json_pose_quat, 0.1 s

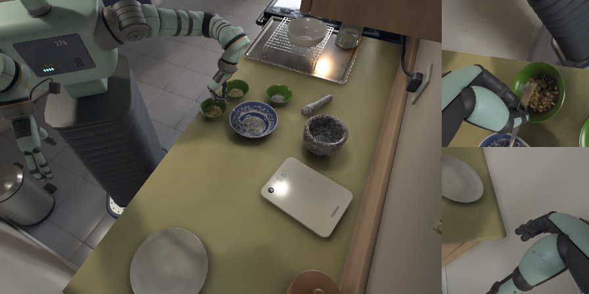R 467 19 235, 0 0 -100, 100 0 0, 81, tips 13 -10 103, 18 89 104, 3 90 105. L 220 487 84, -3 23 -97, -33 92 23, 0, tips 12 -33 103, 15 -43 104, 3 -43 104. Camera 919 364 771, -58 9 -81, 21 98 -5
{"right": {"position": [0.467, 0.019, 0.235], "rotation": [0.000, -0.707, -0.708, 0.002], "gripper": 0.081, "thumb": [0.013, -0.010, 0.103], "index": [0.018, 0.089, 0.104], "middle": [0.003, 0.090, 0.105]}, "left": {"position": [0.220, 0.487, 0.084], "rotation": [0.004, -0.168, 0.979, 0.118], "gripper": 0.000, "thumb": [0.012, -0.033, 0.103], "index": [0.015, -0.043, 0.104], "middle": [0.003, -0.043, 0.104]}}

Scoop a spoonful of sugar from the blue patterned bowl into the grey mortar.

{"right": {"position": [0.467, 0.020, 0.235], "rotation": [0.000, -0.707, -0.707, 0.001]}, "left": {"position": [0.216, 0.499, 0.079], "rotation": [0.014, -0.164, 0.978, 0.126], "thumb": [0.015, -0.053, 0.094], "index": [0.017, -0.030, 0.097], "middle": [0.004, -0.036, 0.100]}}
